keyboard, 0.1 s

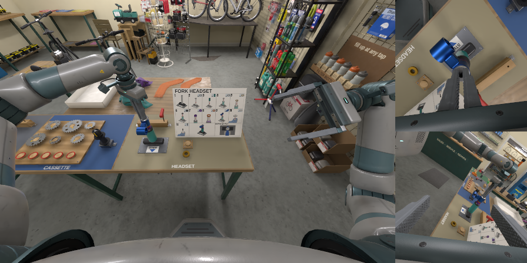R 273 288 299, -96 27 -9, -19 -40 89, 128. L -271 449 472, 1 100 0, -84 1 54, 9. Base. Head 0 50. Camera 678, 0 77 64, 100 0 0

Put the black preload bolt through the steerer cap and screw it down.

L> z11
